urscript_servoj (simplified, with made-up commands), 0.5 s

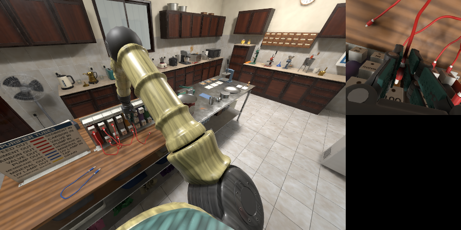R joints 126 12 -13 83 6 -42 -8, 826 -465 235, 0 0 -100, 23 97 0, 13. Torso joints 825. Base. Head -54 36. Camera 102 -71 845, 48 -65 -59, -81 -59 0
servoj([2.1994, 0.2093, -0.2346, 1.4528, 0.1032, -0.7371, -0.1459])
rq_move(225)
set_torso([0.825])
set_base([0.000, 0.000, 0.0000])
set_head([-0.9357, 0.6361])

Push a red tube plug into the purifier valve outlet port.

servoj([2.1741, 0.2122, -0.2302, 1.3975, 0.1036, -0.7658, -0.1421])
rq_move(255)
